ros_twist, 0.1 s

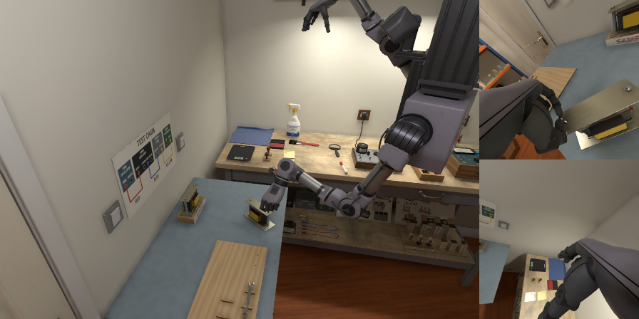R 555 -37 1726, 0 0 -100, 100 0 0, 96, tips 15 -12 123, 26 105 124, 5 106 125, -16 106 122, -40 102 103. L 457 400 1002, 0 0 -100, 0 -100 0, 0, tips 15 -34 108, 21 -54 109, 5 -44 64, -12 -42 57, -28 -39 52. Base. Camera -133 1225 1857, 59 -63 -50, -74 -67 -2

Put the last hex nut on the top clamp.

right_twist: {linear: {x: 0.000, y: 0.000, z: 0.000}, angular: {x: 0.00, y: 0.00, z: 0.00}}
right_gripper: {position: 0.096}
right_thumb: {thumb_x: 0.000, thumb_y: 0.000, thumb_z: 0.000}
right_index: {index_x: 0.000, index_y: 0.000, index_z: 0.000}
right_middle: {middle_x: 0.000, middle_y: 0.000, middle_z: 0.000}
right_ring: {ring_x: 0.000, ring_y: 0.000, ring_z: 0.000}
right_little: {little_x: 0.000, little_y: 0.000, little_z: 0.000}
left_twist: {linear: {x: 0.001, y: -0.008, z: -0.010}, angular: {x: 0.00, y: 0.00, z: 0.00}}
left_gripper: {position: 0.000}
left_thumb: {thumb_x: 0.000, thumb_y: 0.000, thumb_z: 0.000}
left_index: {index_x: 0.000, index_y: 0.000, index_z: 0.000}
left_middle: {middle_x: 0.000, middle_y: 0.000, middle_z: 0.000}
left_ring: {ring_x: 0.000, ring_y: 0.000, ring_z: 0.000}
left_little: {little_x: 0.000, little_y: 0.000, little_z: 0.000}
cmd_vel: {linear: {x: 0.000, y: 0.000}, angular: {z: 0.00}}
